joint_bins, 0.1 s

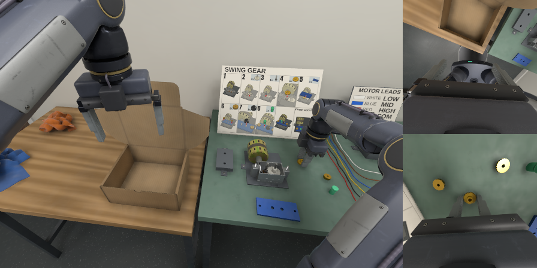R joints 37 23 14 77 -25 74 -93, 448 -483 18, 0 0 -100, -96 28 0, 33. L joints -50 19 -12 58 -13 115 33, 369 77 300, 0 0 -100, 0 -100 0, 110. Torso joints 361. Base. Camera 56 -16 535, 76 -14 -64, -18 -98 0

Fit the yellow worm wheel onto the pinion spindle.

128 128 128 128 128 128 128 1 128 128 128 128 128 128 128 255 128 128 128 128
